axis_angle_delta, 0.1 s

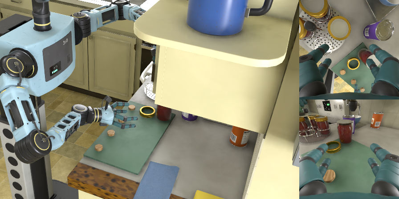R 396 79 79, 70 68 -21, 70 -72 -1, 88, tips 19 -52 131, 19 52 131, -19 53 131, -19 -52 131. L 457 338 185, 28 5 -96, 75 -63 19, 84, tips 19 50 131, 19 -50 131, -19 -50 131, -19 49 131. Base. Camera 905 -1123 1041, -28 78 -56, 93 37 7

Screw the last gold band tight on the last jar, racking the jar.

right position: 0.0 0.0 0.0; gripper: 8.9; thumb: 0.0 -0.1 0.0; index: 0.0 0.1 0.0; middle: 0.0 0.0 0.0
left position: -1.1 -2.2 -0.4; rotation: -0.31 -0.18 0.94 32.3; gripper: 8.4; thumb: 0.0 0.0 0.0; index: 0.0 0.0 0.0; middle: 0.0 0.0 0.0; ring: 0.0 0.0 0.0
base: 0.0 0.0 0.0
